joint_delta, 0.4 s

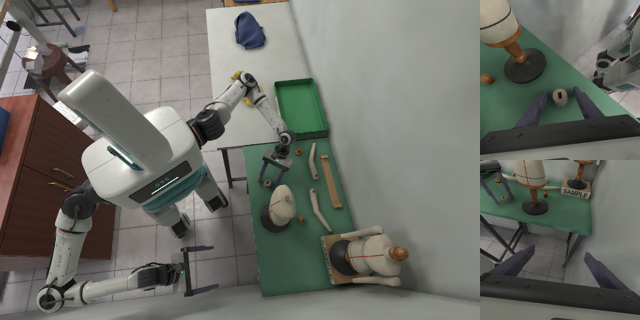R joints 50 51 -67 124 -117 50 2, 428 -36 910, 30 64 -71, 91 -42 0, 128. L joints 120 126 -140 114 -77 63 -80, 267 374 820, 28 -57 -78, -90 -44 0, 70. Torso joints 380. Base. Camera 498 75 1950, -33 21 -92, 58 81 -2

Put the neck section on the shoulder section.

R501500501500501501500500 L500501502502499502501460 B500500500
